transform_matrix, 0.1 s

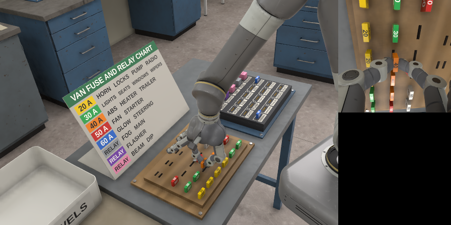R 406 198 41, 10 3 -99, 94 33 11, 1, tips 0 -12 175, 30 114 166, 0 13 177, -30 116 164. Camera -207 689 799, 69 -43 -58, -58 -81 -9
matrix: -0.334 0.937 0.100 0.406 0.943 0.333 0.033 0.198 -0.002 0.105 -0.994 0.041; gripper: 0.001; thumb: 0.000 -0.012 0.175; index: 0.030 0.114 0.166; middle: 0.000 0.013 0.177; ring: -0.030 0.116 0.164

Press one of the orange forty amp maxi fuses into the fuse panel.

matrix: -0.334 0.937 0.100 0.408 0.942 0.333 0.033 0.190 -0.002 0.105 -0.994 0.078; gripper: 0.000; thumb: 0.000 0.020 0.155; index: 0.030 0.109 0.169; middle: 0.000 -0.037 0.142; ring: -0.030 0.108 0.169
